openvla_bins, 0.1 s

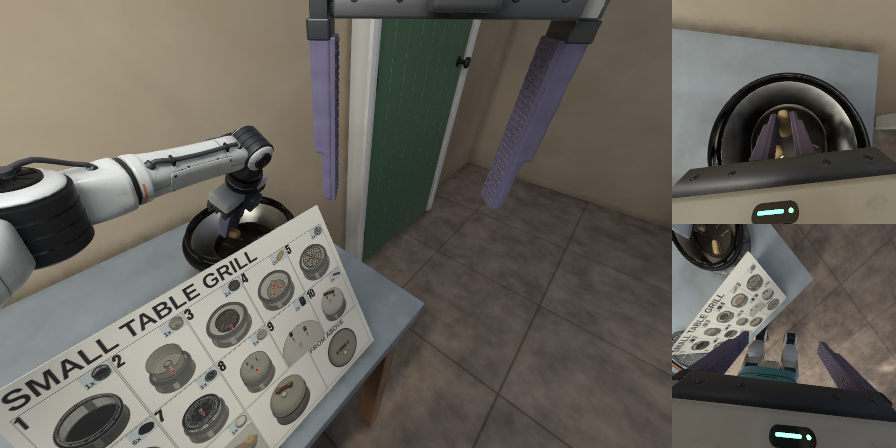R 65 -33 245, 0 77 63, 99 6 -8, 128. L -261 9 690, -43 56 71, 42 -58 70, 23. Base. Camera 548, 0 -77 -63

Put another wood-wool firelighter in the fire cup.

128 128 128 128 128 128 255 128 134 133 128 128 128 34 128 128 128
